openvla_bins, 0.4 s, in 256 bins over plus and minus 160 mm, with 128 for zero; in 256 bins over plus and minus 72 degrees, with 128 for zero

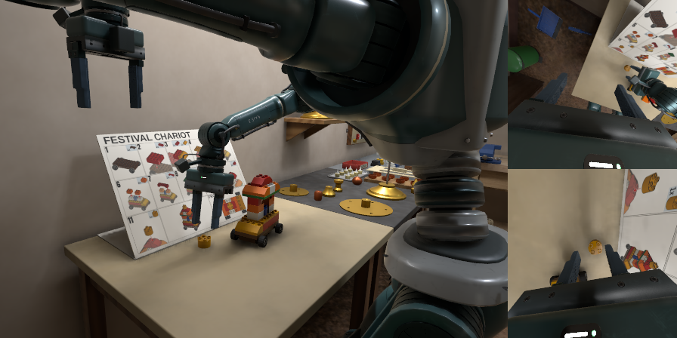R -117 126 740, -11 99 5, -88 -12 46, 46. L -242 -116 521, -3 98 21, 48 -17 86, 88. Base. Camera 346, 3 -98 -21

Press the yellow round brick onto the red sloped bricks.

125 145 134 128 130 128 107 128 128 128 128 128 128 205 128 128 128
